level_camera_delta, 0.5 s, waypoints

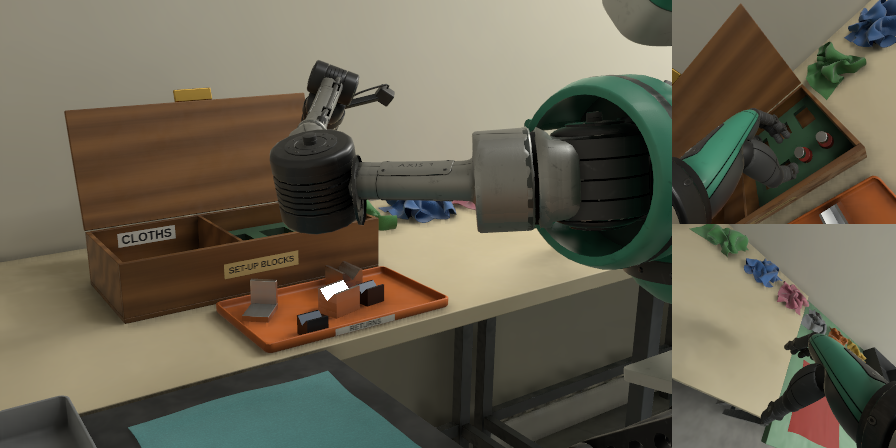R 564 299 1347, 0 100 0, -50 0 87, 96, tips 15 -12 123, 21 106 124, 4 106 125, -13 107 122, -28 104 102. L -40 296 1239, 0 100 1, 45 0 -89, 41, tips 15 -19 124, 24 -75 126, 6 -75 126, -10 -40 66, -21 -39 60. Base. Camera 434, 0 27 96, 100 1 0

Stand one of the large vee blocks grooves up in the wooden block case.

R500500500 L518499460501567500513t500507500i500494500m500494500l500500500 B500500500
